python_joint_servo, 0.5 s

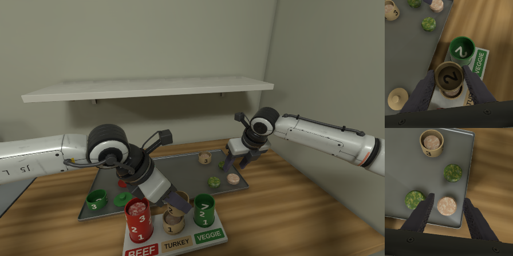R joints 87 52 -83 90 73 -73 -143, 618 -304 71, 44 2 -90, 3 -100 0, 60. L joints 101 23 -97 99 -87 55 12, 489 -68 102, 22 -48 -85, -91 -41 0, 59. Torso joints 343. Base. Camera 160 -23 466, 88 -22 -41, -24 -97 0
right.servo_j([1.525, 0.913, -1.456, 1.570, 1.275, -1.280, -2.492])
right.gripper.move(0.060)
left.servo_j([1.762, 0.394, -1.691, 1.730, -1.516, 0.952, 0.213])
left.gripper.move(0.059)
torso.move(0.343)
base.move(0.000, 0.000, 0.000)

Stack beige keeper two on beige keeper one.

right.servo_j([1.498, 0.916, -1.463, 1.579, 1.251, -1.253, -2.477])
left.servo_j([1.749, 0.433, -1.699, 1.769, -1.528, 0.940, 0.204])
left.gripper.move(0.056)
